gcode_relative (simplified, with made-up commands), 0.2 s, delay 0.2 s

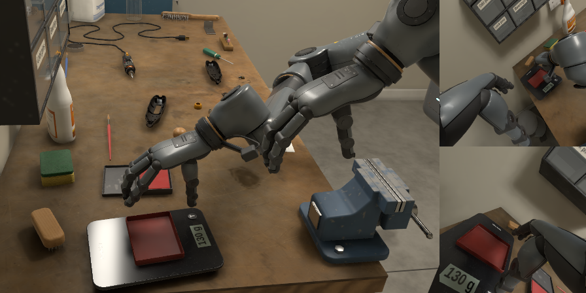R 719 41 70, 23 2 -97, 96 13 23, 96, tips 17 -13 122, 29 106 123, 6 107 125, -18 107 121. L 524 203 261, 0 0 -100, -100 0 0, 96, tips 17 13 122, 29 -106 123, 6 -107 125, -18 -107 121. Camera 768 742 588, -18 -85 -50, -98 17 7

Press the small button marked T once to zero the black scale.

T1 G91 G1 X-0.1 Y0.5 Z-0.6
T2 G91 G1 X-0.3 Y0.8 Z0.0
